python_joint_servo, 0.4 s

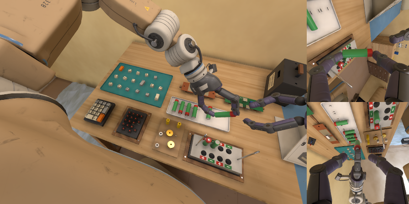R joints 113 40 -105 112 -42 23 -5, 382 -80 210, 0 64 -77, -100 1 0, 43, tips 0 -30 146, 0 30 147. L joints 109 24 -124 107 -9 12 -90, 382 -23 156, 0 -77 -64, 0 -64 77, 59, tips 0 38 146, 0 -38 146. Torso joints 465. Base. Head 35 56. Camera 84 40 522, 46 32 -83, 57 -82 0
right.servo_j([1.976, 0.696, -1.828, 1.961, -0.726, 0.399, -0.080])
right.gripper.move(0.043)
right.move_thumb(0.000, -0.030, 0.146)
right.move_index(0.000, 0.030, 0.147)
left.servo_j([1.905, 0.413, -2.158, 1.871, -0.163, 0.207, -1.571])
left.gripper.move(0.059)
left.move_thumb(0.000, 0.038, 0.146)
left.move_index(0.000, -0.038, 0.146)
torso.move(0.465)
base.move(0.000, 0.000, 0.000)
head.move(0.608, 0.970)

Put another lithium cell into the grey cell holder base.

right.servo_j([1.930, 0.656, -1.834, 1.950, -0.704, 0.349, -0.082])
right.gripper.move(0.028)
right.move_thumb(0.000, -0.021, 0.146)
right.move_index(0.000, 0.022, 0.147)
left.servo_j([1.905, 0.412, -2.158, 1.870, -0.163, 0.208, -1.570])
left.gripper.move(0.044)
left.move_thumb(0.000, 0.020, 0.142)
left.move_index(0.000, -0.012, 0.141)
